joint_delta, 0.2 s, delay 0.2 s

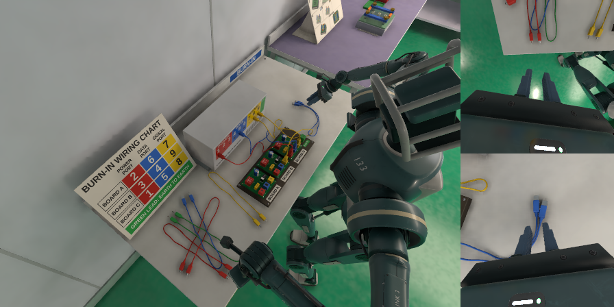R joints 79 128 -119 106 126 -25 -62, 203 -577 41, 57 7 -82, 12 -99 0, 22. L joints -26 104 30 116 103 -83 -7, 382 375 228, 7 -5 -100, -64 -77 -1, 22. Torso joints 419. Base. Camera 400 536 1055, 12 -55 -82, -98 -22 1

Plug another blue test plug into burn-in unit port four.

R459531575531495464532500 B500500500
